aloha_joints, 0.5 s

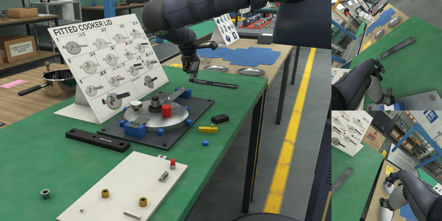R joints 85 102 -77 124 -100 61 -154, 419 -436 312, 0 0 -100, 100 0 0, 40, tips 15 19 124, 24 75 125, 6 74 125, -10 40 66, -21 39 60. L joints 73 19 -104 92 64 -35 14, 475 -68 66, 0 0 -100, -35 94 0, 30, tips 16 -16 108, 16 -78 108, 6 -43 74, -10 -40 66, -21 -39 60. Torso joints 815. Camera -139 1004 457, 53 -75 -39, -82 -58 -1
[1.270, 0.337, -1.820, 1.606, 1.109, -0.612, 0.239, 0.31, 0.016, -0.016, 0.108, 0.016, -0.078, 0.108, 0.006, -0.043, 0.074, -0.010, -0.040, 0.066, -0.021, -0.039, 0.060, 1.478, 1.779, -1.350, 2.170, -1.753, 1.072, -2.686, 0.42, 0.015, 0.019, 0.124, 0.024, 0.075, 0.125, 0.006, 0.074, 0.125, -0.010, 0.040, 0.066, -0.021, 0.039, 0.060, 0.815]

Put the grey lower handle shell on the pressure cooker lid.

[1.213, -0.022, -1.803, 1.247, 1.300, -0.612, -0.017, 0.31, 0.016, -0.016, 0.108, 0.016, -0.078, 0.108, 0.006, -0.043, 0.074, -0.010, -0.041, 0.066, -0.021, -0.039, 0.060, 1.478, 1.779, -1.350, 2.169, -1.752, 1.071, -2.687, 0.42, 0.015, 0.019, 0.124, 0.024, 0.075, 0.125, 0.006, 0.074, 0.125, -0.010, 0.040, 0.065, -0.021, 0.039, 0.060, 0.816]
